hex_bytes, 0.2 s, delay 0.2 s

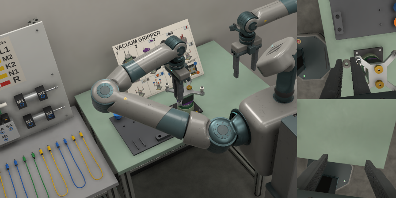R 312 1176 1438, 0 100 0, 89 0 45, 84. L 5 1162 1290, 0 100 0, -47 0 88, 18. Base. Camera 1355, -7 67 74, 99 11 0

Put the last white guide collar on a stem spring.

8028048028008008005847DE84184C8037FA800FFF800800800
